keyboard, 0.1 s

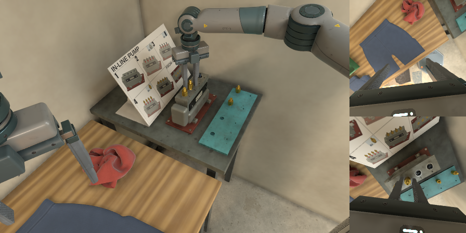R 35 580 736, 0 100 0, 94 0 34, 31. L -227 358 170, 0 100 0, 87 0 50, 128. Base. Camera 752, -4 72 69, 100 5 0

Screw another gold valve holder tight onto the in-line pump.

R> x31
